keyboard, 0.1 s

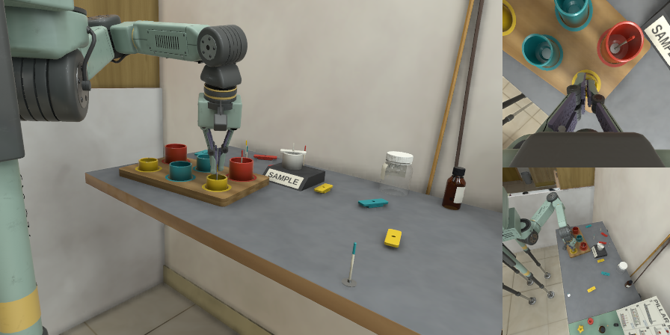R -62 200 729, -3 97 26, 99 0 11, 2. Base. Camera 273, 2 27 96, 100 -6 0

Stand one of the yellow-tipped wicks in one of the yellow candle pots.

> f1 x2
